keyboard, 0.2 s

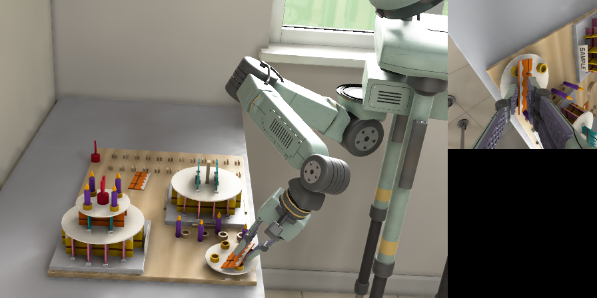R 102 709 1029, -49 85 21, -78 -53 34, 14. Camera 1570, 3 43 90, 100 -7 0

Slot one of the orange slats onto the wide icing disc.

> a1 f2 w1
